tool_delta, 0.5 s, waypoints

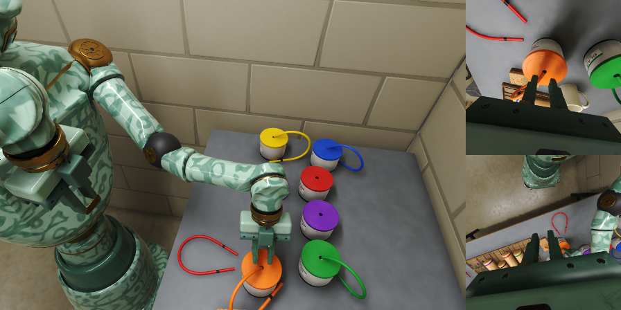R -245 408 283, 3 100 9, 27 -9 96, 18. L 74 685 310, -1 94 -35, 100 -1 -5, 23. Camera 805, 0 73 69, 100 0 0

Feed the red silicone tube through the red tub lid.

R500500500 L537455461488522550500
